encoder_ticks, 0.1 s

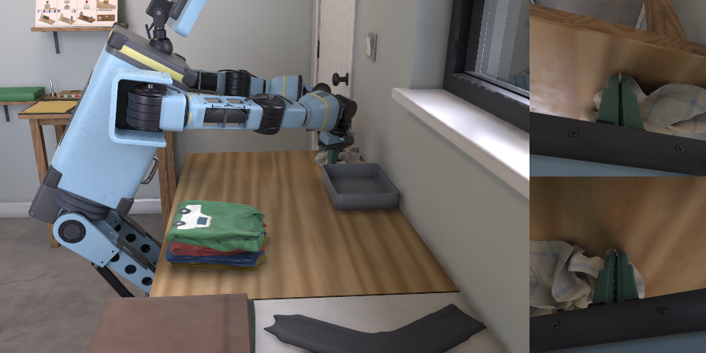R joints 110 -5 -78 25 -93 83 -79, 668 -32 15, -5 21 -98, -96 -29 -1, 2. L joints 110 2 -73 17 -86 84 -90, 688 111 16, -7 -37 -93, 98 -20 1, 2. Torso joints 364. Base. Camera 38 -1569 602, 23 90 -36, 97 -25 0
3304,1997,1157,2328,989,2996,1145,2,3298,2072,1217,2240,1065,3006,1025,2,364,0,0,2048

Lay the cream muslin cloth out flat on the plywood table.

3307,2042,1156,2427,987,3003,1209,4,3297,2122,1213,2352,1061,3013,1087,2,364,0,0,2048
